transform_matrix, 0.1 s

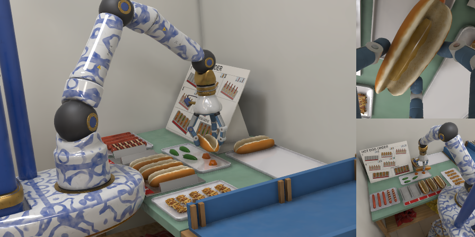R 513 135 82, 1 -1 -100, 98 -21 1, 60, tips 0 -43 147, 30 19 147, -30 19 146. Base. Camera -297 -1445 609, 40 89 -24, 90 -43 -9
matrix: 0.214 0.977 0.006 0.513 0.977 -0.213 -0.009 0.135 -0.008 0.008 -1.000 0.082; gripper: 0.060; thumb: 0.000 -0.043 0.147; index: 0.030 0.019 0.147; middle: -0.030 0.019 0.146
base: 0.000 0.000 0.000

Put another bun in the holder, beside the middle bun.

matrix: -0.065 0.998 -0.001 0.485 0.998 0.065 -0.008 0.151 -0.008 -0.001 -1.000 0.083; gripper: 0.056; thumb: 0.000 -0.039 0.147; index: 0.030 0.017 0.145; middle: -0.030 0.016 0.146
